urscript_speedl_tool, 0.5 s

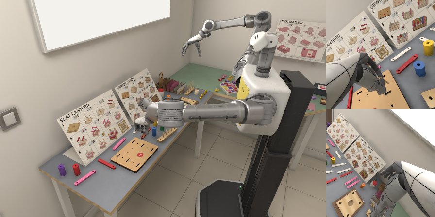R 219 503 1583, 0 100 0, -99 0 16, 104, tips 9 -10 133, 25 112 135, 7 113 135, -11 113 131. L -110 827 1053, -2 100 2, 86 2 -51, 0, tips 18 -41 122, 20 -58 123, 7 -47 69, -12 -43 65. Base. Camera 1720, 1 52 85, 100 -2 0

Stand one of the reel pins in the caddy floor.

speedl(in_tool([0.000, 0.000, 0.000, 0.00, 0.00, 0.00]), a=5) # right
rq_move(0) # right
set_thumb([0.000, 0.000, 0.000]) # right
set_index([0.000, 0.000, 0.000]) # right
set_middle([0.000, 0.000, 0.000]) # right
set_ring([0.000, 0.000, 0.000]) # right
speedl(in_tool([-0.046, -0.042, 0.038, 0.02, -0.01, 0.00]), a=5) # left
rq_move(254) # left
set_thumb([0.000, 0.000, 0.000]) # left
set_index([0.000, 0.000, 0.000]) # left
set_middle([0.000, 0.000, 0.000]) # left
set_ring([0.000, 0.000, 0.000]) # left
set_base([0.000, 0.000, 0.000])
